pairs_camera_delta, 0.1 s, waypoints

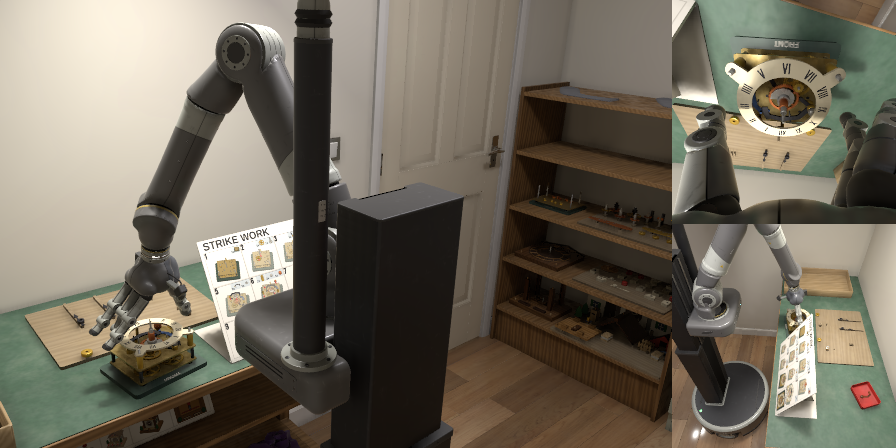R -420 221 1429, -18 87 46, -66 24 -71, 152, tips 0 -93 176, 30 124 158, 0 90 178, -30 119 162. Base. Camera 842, 3 -94 -35

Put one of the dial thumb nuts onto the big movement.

position x=+1 y=-8 z=-3 rotation rx=+0.3 ry=-0.2 rz=+0.6 grip=-12 thumb thumb_x=+0 thumb_y=+12 thumb_z=+0 index index_x=+0 index_y=+1 index_z=-1 middle middle_x=+0 middle_y=-13 middle_z=+0 ring ring_x=+0 ring_y=+6 ring_z=-5 | base forward=+0 left=+0 turn_left=+0.1
